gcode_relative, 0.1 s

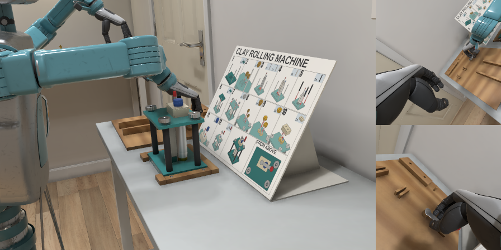R 600 21 30, 0 0 -100, 100 0 0, 12, tips 15 33 125, 21 62 126, 4 59 126. L 447 301 264, 0 0 -100, -97 26 0, 27, tips 15 -26 124, 24 -68 125, 7 -68 125. Base. Camera 226 -1162 393, 29 91 -29, 94 -32 -8

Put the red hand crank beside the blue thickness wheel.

T1 G91 G1 X0.0 Y0.0 Z0.0 A0.0 B0.0 C0.0 S0.0
T1 M100 (thumb) 0.1 2.7 0.0
T1 M100 (index) 0.0 -2.5 -0.1
T1 M100 (middle) 0.0 3.5 0.0
T2 G91 G1 X0.0 Y0.0 Z0.0 A0.0 B0.0 C0.0 S27.8
